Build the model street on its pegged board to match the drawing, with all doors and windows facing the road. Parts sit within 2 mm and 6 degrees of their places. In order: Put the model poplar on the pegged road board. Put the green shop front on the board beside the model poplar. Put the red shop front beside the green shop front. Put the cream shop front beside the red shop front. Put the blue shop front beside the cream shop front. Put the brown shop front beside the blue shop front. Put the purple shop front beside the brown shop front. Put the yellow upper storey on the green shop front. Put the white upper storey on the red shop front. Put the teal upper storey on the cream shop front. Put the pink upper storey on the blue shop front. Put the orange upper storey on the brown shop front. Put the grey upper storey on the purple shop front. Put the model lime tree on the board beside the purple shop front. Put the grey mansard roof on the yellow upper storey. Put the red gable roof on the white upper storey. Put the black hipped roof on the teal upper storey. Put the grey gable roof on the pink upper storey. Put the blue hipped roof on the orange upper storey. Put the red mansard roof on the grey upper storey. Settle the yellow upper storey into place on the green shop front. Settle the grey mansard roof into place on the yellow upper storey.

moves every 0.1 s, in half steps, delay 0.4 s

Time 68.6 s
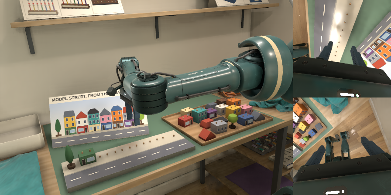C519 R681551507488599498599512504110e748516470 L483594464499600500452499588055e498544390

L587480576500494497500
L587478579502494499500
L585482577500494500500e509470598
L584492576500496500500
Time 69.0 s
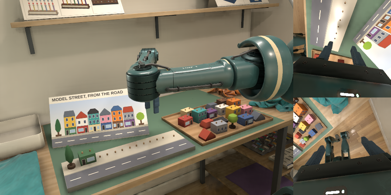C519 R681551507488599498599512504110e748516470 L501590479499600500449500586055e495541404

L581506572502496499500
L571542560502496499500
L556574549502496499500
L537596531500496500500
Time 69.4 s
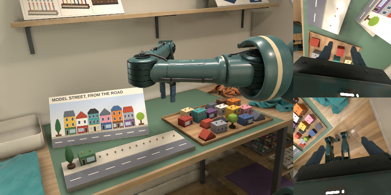C519 R681551507488599498599512504110e748516470 L520586495499600500445500584055e495536424

L524600519
L513586509e508524522
L507564505e506514513
L503532503
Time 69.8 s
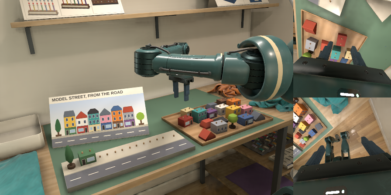C519 R681551507488599498599512504110e748516470 L533591507499600500443500582055e499535442

hold
L500500500
hold
hold
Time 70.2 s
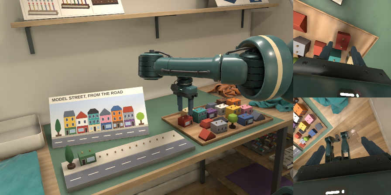C519 R681551507488599498599512504110e748515470 L538611511500600499442500581055e501540448

hold
L497512500500498500500
L497524500
L497534500
L498536501
L500532500
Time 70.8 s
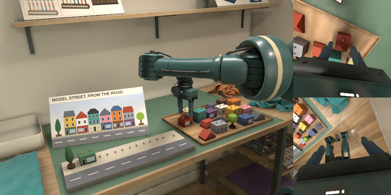C519 R681551507488599498599512504110e748516470 L538612511500600500442500581055e501540448

L500524500
L500512500
hold
hold
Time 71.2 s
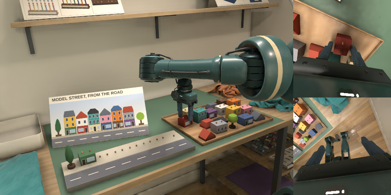C519 R681551507488599498599512504110e748516470 L538618511500600500441500581055e502542448

L500500500502500499460
L500500500502500499460
L500500500500500500460
L500500500500500500460
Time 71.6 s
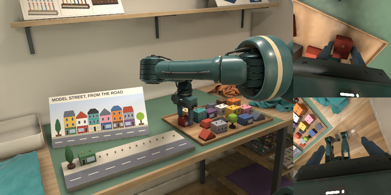C519 R681551507488599498599512504110e748516470 L538621511500600500441500581055e502544449

L500500500500500500490
L500500500500500500490
L500500500500500500490
hold
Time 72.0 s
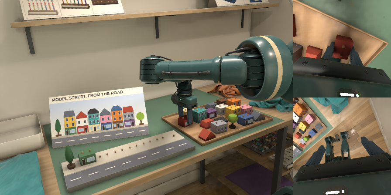C519 R681551507488599498599512504110e748516470 L538621511500600500441500581043e502544449

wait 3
L500474500
L500446500
L500418500500502500500
Re498500501 L497406497e493464485
L478406484498504501500
L457414469500504500500
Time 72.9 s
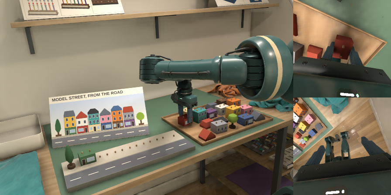C519 R681551508488599498599512504110e748516470 L538618511500600500441500581043e502543448

L436444450499506498500
L422474438
L416490433498506501500
L413496433498506501500
